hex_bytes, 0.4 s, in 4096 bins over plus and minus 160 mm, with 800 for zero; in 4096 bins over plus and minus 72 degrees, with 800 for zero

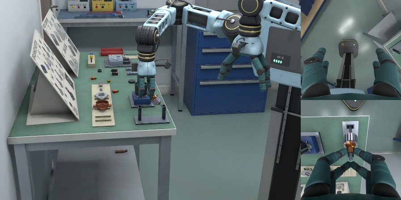R -8 545 1315, -1 100 0, 14 0 -99, 11, tips 18 -14 130, 19 13 130, -19 5 127, -19 -6 127. L 278 384 1049, 0 100 0, -80 0 60, 112, tips 19 66 131, 19 -66 131, -19 -66 131, -19 66 131. Base. Camera 657, 1 40 92, 100 -2 0

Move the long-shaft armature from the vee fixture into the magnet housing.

9397FE6DD800800800FFF7FE7F280280080D80D80080D80E8007F180F800800800800800800000800800800800800800800800800800800800800800800
